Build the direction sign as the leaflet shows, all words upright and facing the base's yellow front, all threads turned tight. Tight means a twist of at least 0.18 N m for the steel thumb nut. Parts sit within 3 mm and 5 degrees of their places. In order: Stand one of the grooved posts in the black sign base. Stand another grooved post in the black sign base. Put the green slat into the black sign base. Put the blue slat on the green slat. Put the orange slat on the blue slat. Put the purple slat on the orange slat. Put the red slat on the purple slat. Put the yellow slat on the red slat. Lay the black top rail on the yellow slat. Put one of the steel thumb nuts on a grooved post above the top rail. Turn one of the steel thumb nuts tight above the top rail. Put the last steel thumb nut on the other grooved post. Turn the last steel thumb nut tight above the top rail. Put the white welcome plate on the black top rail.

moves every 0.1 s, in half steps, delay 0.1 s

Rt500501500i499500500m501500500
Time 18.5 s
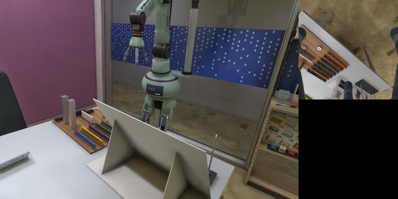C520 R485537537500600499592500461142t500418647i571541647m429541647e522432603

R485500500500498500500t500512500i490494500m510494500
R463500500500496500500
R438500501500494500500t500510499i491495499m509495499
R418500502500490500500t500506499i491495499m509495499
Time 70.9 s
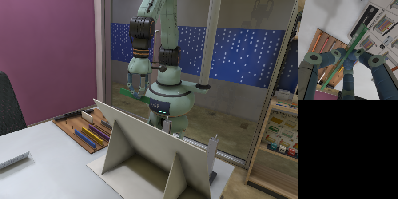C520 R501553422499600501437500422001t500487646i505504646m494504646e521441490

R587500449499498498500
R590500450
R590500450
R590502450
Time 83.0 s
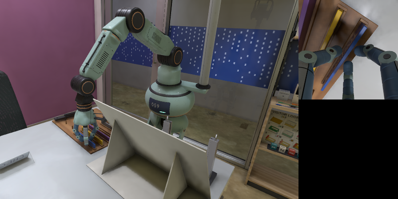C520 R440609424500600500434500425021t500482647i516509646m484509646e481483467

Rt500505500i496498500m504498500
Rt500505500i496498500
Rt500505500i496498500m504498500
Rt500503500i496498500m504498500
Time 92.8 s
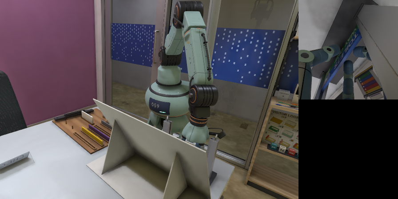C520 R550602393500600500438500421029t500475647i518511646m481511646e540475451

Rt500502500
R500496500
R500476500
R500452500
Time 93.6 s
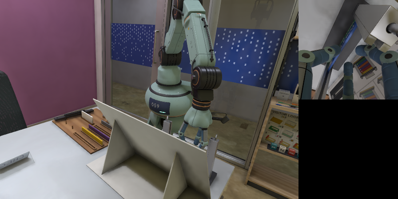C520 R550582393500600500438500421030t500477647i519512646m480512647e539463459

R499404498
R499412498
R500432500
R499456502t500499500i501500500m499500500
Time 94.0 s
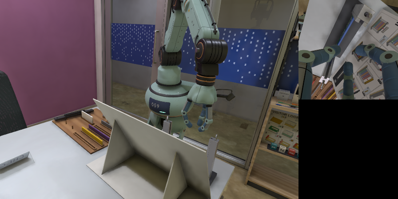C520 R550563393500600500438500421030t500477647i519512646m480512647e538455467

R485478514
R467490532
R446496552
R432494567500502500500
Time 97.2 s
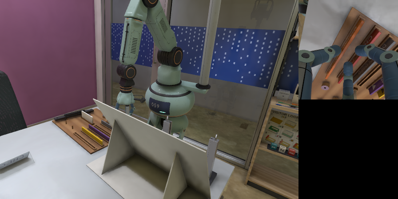C520 R478604467500600500434500425024t500479646i517510645m483510645e494457481

R499530498t500498501i502501501m498501501
R500526500t500498501
R500516500i503502502
R500506500
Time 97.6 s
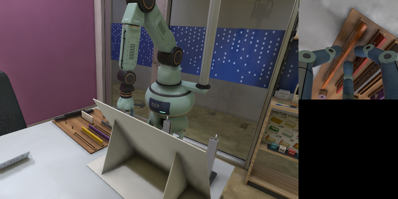C520 R478609467500600500434500425027t500478646i518511646m482510646e491461478

hold
Rt500505500i496498500m503498500
hold
Rt500505500i496498500m504498500
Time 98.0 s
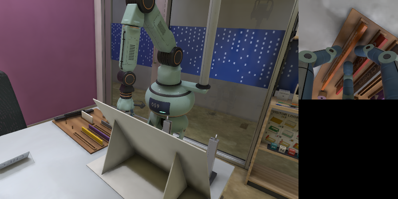C520 R478609467500600500434500425021t500482647i516510646m483509646e491462477

Rt500505500i496497500m504498500
Rt500505500i496497500m504498500
Rt500505500i496497500m504498500
Rt500505500i496498500m504498500
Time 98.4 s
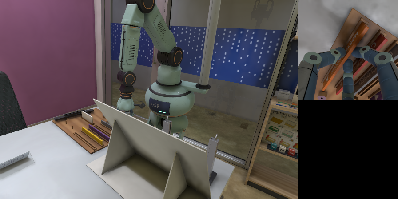C520 R478609467500600500434500425012t500487647i512507647m488507646e491462477

Rt500500499i495497500m504498500
R500500500t500499499i495497499m504497500
Ri494496499m505496500
Ri499499499m505497499
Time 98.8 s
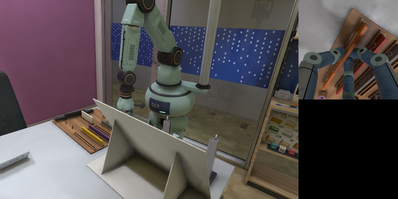C520 R478609467500600500434500425007t500485647i508505647m491505647e491462478

Ri499499499
Rt500509496i491494494m509494494
Rt500516492i482489488m516489488
Rt500521488i476486482m522486482
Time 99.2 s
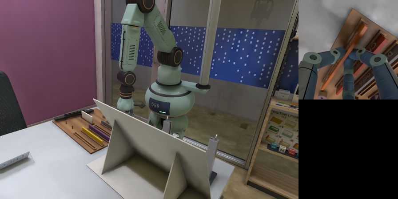C520 R478609467500600500434500425002t500487646i506504646m494504646e491462478

Rt500519489
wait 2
R500486500
R500470500
R500454500
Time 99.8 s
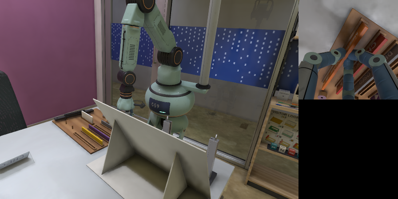C520 R478607467500600500434500425001t500487646i505504646m494504646e492459479

R500442500
R500420500
R500402500
R500394500
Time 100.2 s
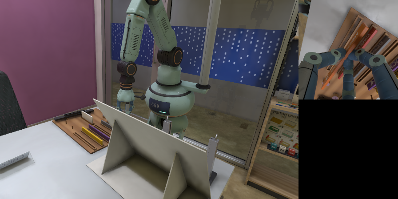C520 R478592467500600500434500425001t500487646i505504646m494504646e502446490

R500394500
R501392496500498500500
R506396490
R522406475502498499500
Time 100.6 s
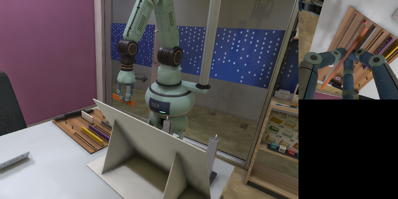C520 R479569467499600499435499424001t500487646i505504646m494504646e517436506

R540422456
R557448438
R569474427499498498500
R575490421499498498500
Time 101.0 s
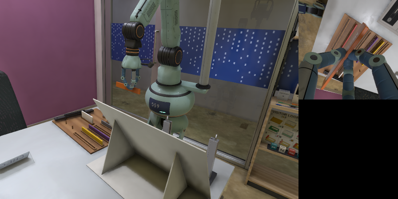C520 R488554457499600500435499424001t500487646i505504646m494504646e524433510

R577498420
R577502418
R577502418499498498500
R577502420
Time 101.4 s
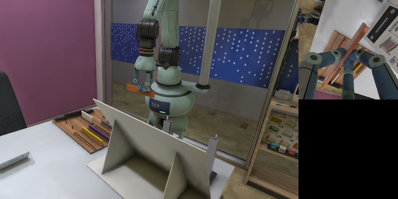C520 R505553439499600501436500423001t500487646i505504646m494504646e525436501

R578502422
R577504420
R577504420498498499500
R577502420
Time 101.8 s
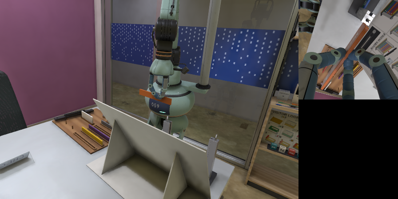C520 R521553423499600501436500423001t500487646i505504646m494504646e528440490

R577502420
R577504420
R577506420499498498500
R574512423
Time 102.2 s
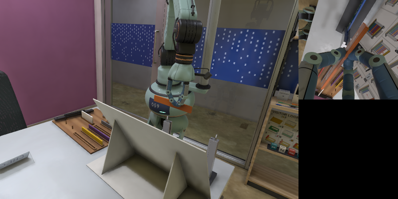C520 R538553405499600501437500422001t500487646i505504646m494504646e533447477

R569520429
R543532455
R519540480
R505528496498498499500
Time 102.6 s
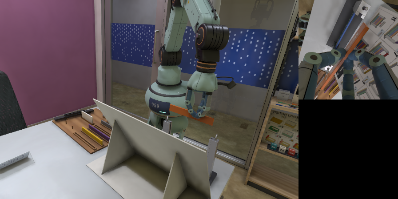C520 R549558393500600501437501422001t500487646i505504646m494504646e538455467

R500510500
hold
hold
R500512500
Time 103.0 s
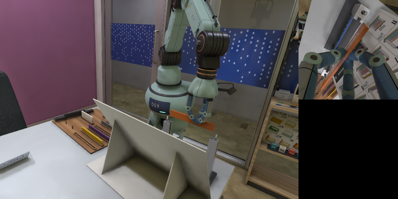C520 R550561393500600500438500421001t500487646i505504646m494504646e538455467

R502524501501498498500
R502528501503496497500
R502524501503498497500
R502514501
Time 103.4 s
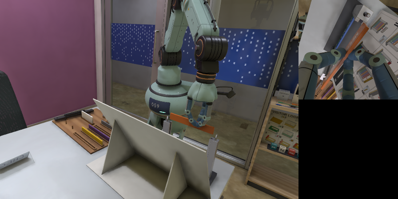C520 R550566393502600502439502421001t500487646i505504646m494504646e538457465

hold
hold
hold
R499500498499498498500
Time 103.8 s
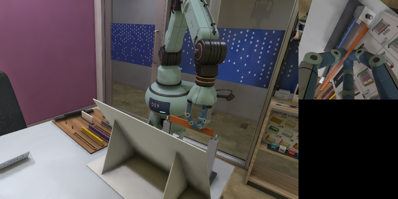C520 R550567393502600502439503421001t500487646i505504646m494504646e538458464

hold
R500502500
R500506500
R498508501
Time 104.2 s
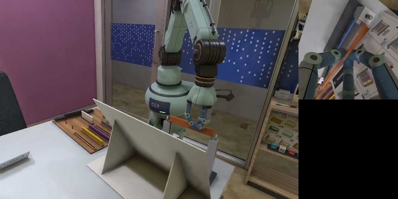C520 R550567393503600502440503420001t500487646i505504646m494504646e538458464

R498506501
R499506502
R501508502
R500510500
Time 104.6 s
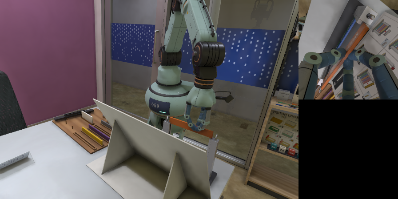C520 R550569393503600502440503420001t500487646i505504646m494504646e538458464

R500512500
hold
hold
hold
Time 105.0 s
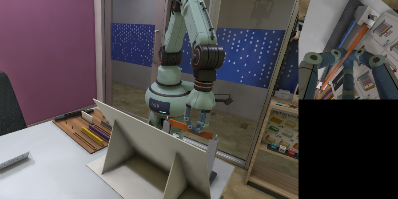C520 R550571393503600502440503420001t500487646i505504646m494504646e538459463

R500516500499500502500
R502534499499500504500
R502544499499500504500
R502550501
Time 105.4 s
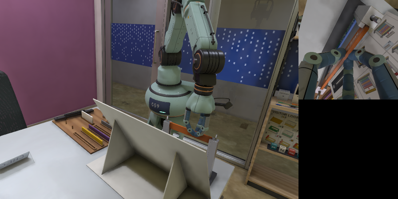C520 R550577393501600501440501420001t500487646i505504646m494504646e539462461

R501558502499500502500
R498566501
R500558500
R500544500
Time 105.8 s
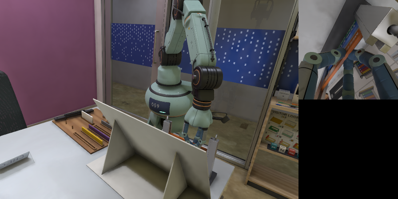C520 R550589393499600501440500420001t500487646i505504645m494504646e540468455

R499530502
R500520500
R500512500
hold
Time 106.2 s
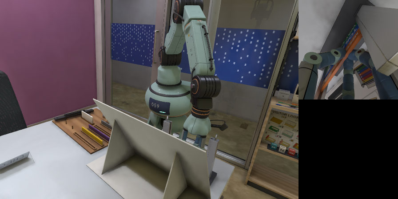C520 R550595393499600501440500420001t500487646i505504645m494504646e540471453

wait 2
Rt500514493i483490488m517490488
Rt500505498i494496497m506496497
Rt500499500i501500500m499500500
Rt500497500i503501500m497501500
Rt500496499i504502499m496502499
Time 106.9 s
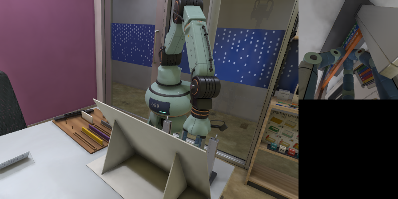C520 R550595393499600501440500420005t500485647i506505646m493505647e540471453

Rt500488499i513507500m489506500
Rt500490500i514507500m488507500
Rt500497501i510505501m491505501
R500496500i504502501
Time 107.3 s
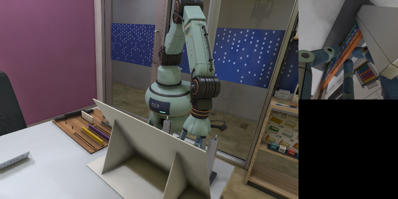C520 R550595393499600501440500420028t500475646i518511646m483510646e540471453

R500474500t500502500
R500446500
R500420500
R499402498
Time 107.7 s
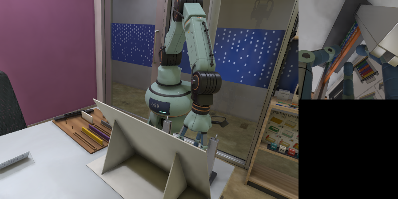C520 R550587393499600500440500420030t500477646i520512647m480511647e539465458

R499398498
R501402498
R502422499
R496448501t500499500i501500500m499501500
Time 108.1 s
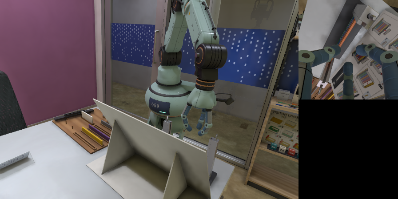C520 R550565393500600500440500420030t500477646i520512647m480511647e539456466

R477474508
R457492518500502500500m499500500
R434500531
R413500539
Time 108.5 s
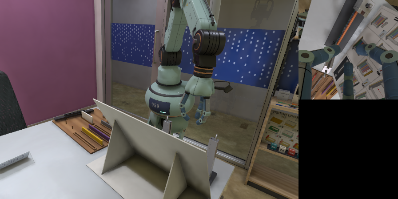C520 R544560396500600500439500421032t500476646i521512647m479512647e535452471

R406498543502502499500
R404498543
R403500546
R403500546501502502500
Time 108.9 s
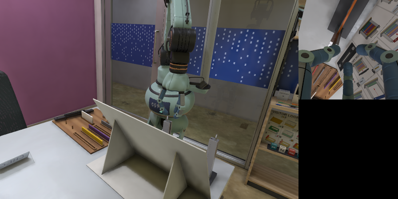C520 R523560406500600500439501421032t500476646i521512647m479512647e526448477

R402500544
R404500543500502500500
R402504544
R404508543501502502500
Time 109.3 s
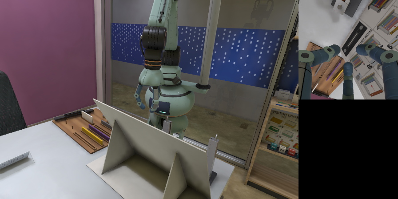C520 R502560415501600500437500422032t500476646i521512647m479512647e519445483

R402512544
R406516543501502502500
R407524545
R408532542501502502500
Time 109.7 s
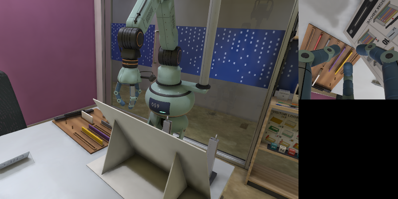C520 R481563425500600500436500423032t500476646i521512647m479512647e511446485

R413546539
R423558536500502500500
R438576530
R450588522501502502500
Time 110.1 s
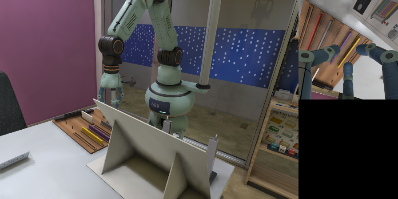C520 R463574434501600500435500424032t500476646i521512647m479512647e500453482

R459590518
R465586516501502502500
R475570513
R484546509
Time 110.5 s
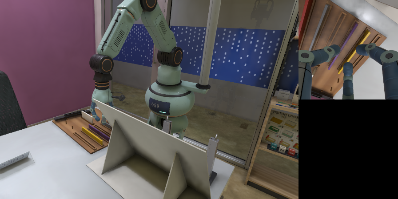C520 R455593438501600501434501425032t500476646i521512647m479512647e490463476

R491522505
hold
hold
hold
R500518500t500502500i497498499m503498499
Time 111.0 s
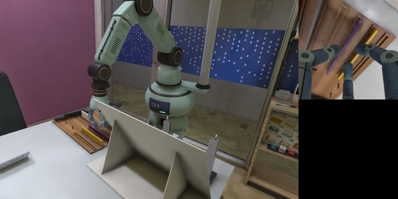C520 R453598439500600501434500425032t500476646i521512647m479512647e489465475

R500536500498502501500t500508497i489494495m511494495
R500540500t500503499i495498498m505498498
R500534500t500508496i490494495m510494495
R500530500t500500501i501500501m499501501
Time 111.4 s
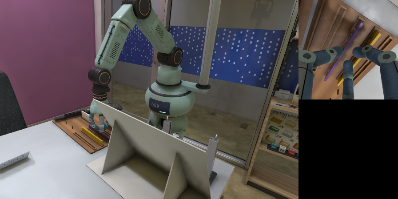C520 R453605439500600500434500425018t500481645i514508644m486508644e486470472

R502528499t500504499i496497499m504497499
Rt500495503i507504504m493504504
R500504500
hold
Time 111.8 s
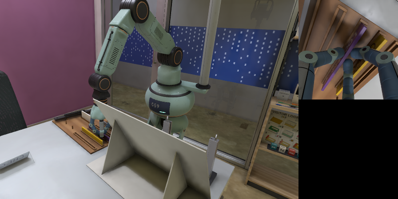C520 R453609438500600500434500425018t500482645i514508645m486508645e485473471

Rt500504501i497499501m503499501
Rt500505500i496498500m504498500
Rt500506500i496498500m504498500
Rt500506500i496497500m504497500
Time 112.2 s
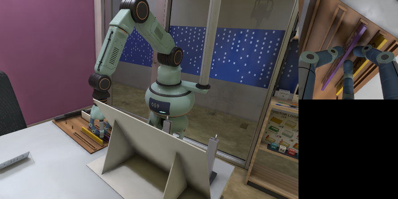C520 R453609438500600500434500425017t500484647i514508647m486508647e485473471

Rt500505500i496498500m504498500
Ri496497500m504497500
Rt500500499i499500500m505497500
Rm505496499
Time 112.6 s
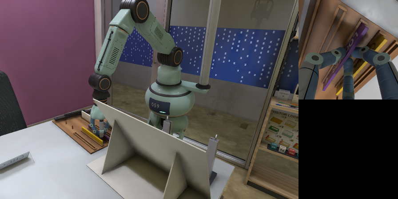C520 R453609439500600500434500425010t500487647i511507647m489507647e485473471

Ri501500499m506496499
Rt500504498i495497498m505497497
Rt500512494i486492492m513492491
Rt500519490i479488486m520487484
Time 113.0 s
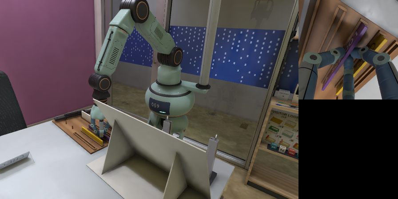C520 R453609438500600500434500425005t500486647i509506646m494505647e485473471

Rt500520489i479487484m521486483
hold
hold
R500486500
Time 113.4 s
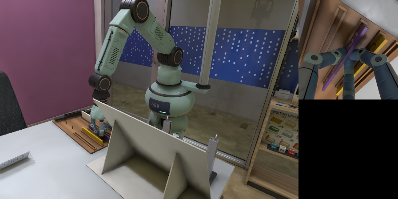C520 R453609439500600500434500425001t500488646i506504645m495504645e485473471

R500470500
R500456500
R500446500
R499424498
